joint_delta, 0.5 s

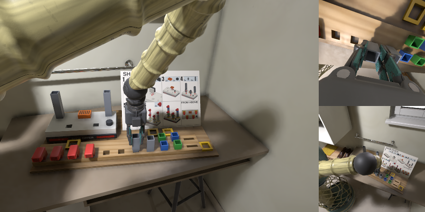R joints 123 39 22 115 -80 -40 27, 647 -298 102, 1 0 -100, 48 -88 0, 31. Torso joints 712. Camera 72 -561 633, 83 24 -51, 32 -95 6

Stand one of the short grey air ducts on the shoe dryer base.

R550491541499574438471494
